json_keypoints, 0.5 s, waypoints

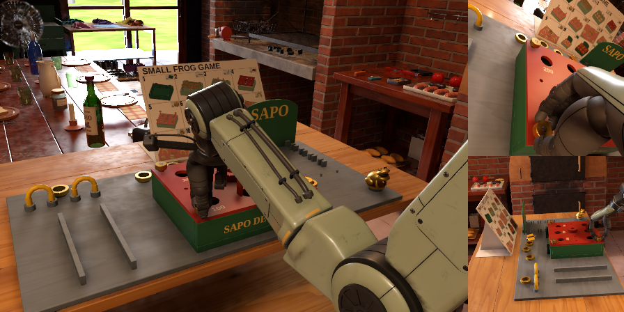R 656 155 110, 0 0 -100, 97 -23 0, 17, tips 17 38 148, 32 74 150, 8 75 150, -13 48 74. Base. Camera -43 308 522, 88 -27 -39, -28 -96 3
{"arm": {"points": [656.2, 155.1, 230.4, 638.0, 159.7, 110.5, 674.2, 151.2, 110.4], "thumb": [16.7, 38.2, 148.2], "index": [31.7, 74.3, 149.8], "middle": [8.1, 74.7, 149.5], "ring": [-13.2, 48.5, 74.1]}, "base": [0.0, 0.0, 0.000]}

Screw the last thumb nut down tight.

{"arm": {"points": [656.8, 155.5, 231.3, 648.6, 161.2, 111.3, 665.2, 149.3, 111.4], "thumb": [24.1, 66.0, 138.1], "index": [28.9, 60.0, 145.0], "middle": [6.9, 61.1, 143.6], "ring": [-13.2, 49.7, 69.3]}}
